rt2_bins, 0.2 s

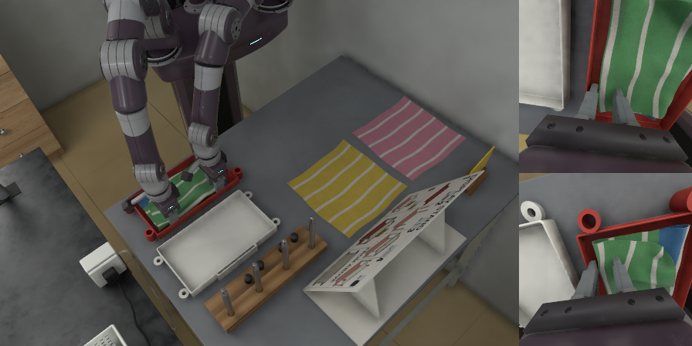R 364 -380 23, 0 1 -100, -99 -12 0, 29. L 339 -217 22, 0 0 -100, -99 -14 0, 29. Base. Camera 1123 -462 1122, -54 27 -80, 54 84 -8

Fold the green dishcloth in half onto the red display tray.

0 128 128 127 127 128 128 204 129 128 128 126 128 128 205 128 128 128
